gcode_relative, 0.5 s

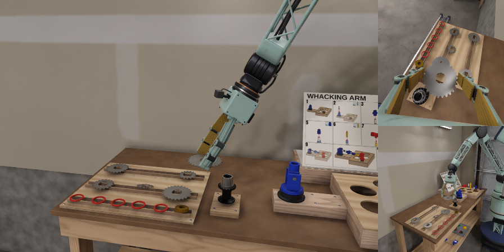R 472 648 145, -12 49 -86, 97 24 0, 114. Base. Camera -468 508 519, 94 19 -27, 20 -98 1

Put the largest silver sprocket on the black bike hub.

G91 G1 X-22.2 Y-36.1 Z-0.6 A-0.5 B0.0 C0.5 S104.0
